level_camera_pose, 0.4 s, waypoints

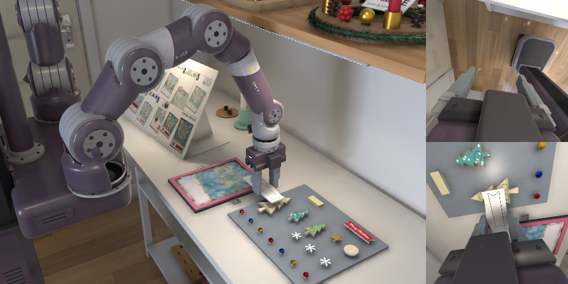R 124 665 957, 2 100 2, -87 3 -49, 45. L -518 594 1324, 0 100 -1, 49 -1 -87, 94. Base. Camera 1495, -1 48 88, 100 3 0
R531666489502600502413503451045 L370648581500600499549499413094 B500500500

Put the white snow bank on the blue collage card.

R494666498500600500413500451035
